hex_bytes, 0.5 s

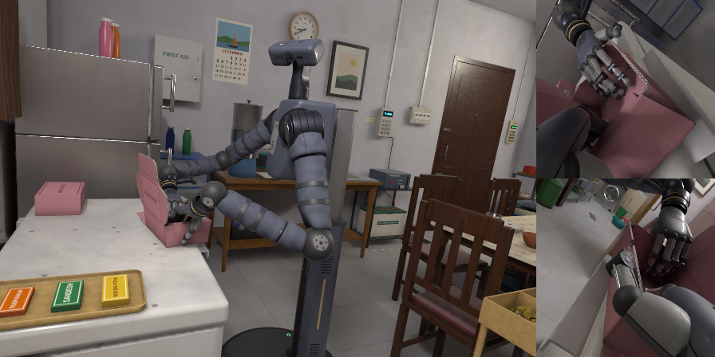R -294 434 1198, 12 95 -27, 39 -30 -87, 5, tips 75 90 54, 24 113 121, 0 107 124, -13 107 122, -32 102 103. L -223 406 1003, -32 95 -1, 47 15 -87, 19, tips 16 -32 123, 21 -67 125, 3 -65 125, -13 -63 121, -28 -63 109. Base. Camera 1281, 2 19 98, 99 -10 0

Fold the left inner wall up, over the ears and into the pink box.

800800800800800800FFF8008008007F37DA80C85C7ED8158008008008008008007FB7FC7F88857F77D2F44800800800800800800800800800800800800800800800800800800
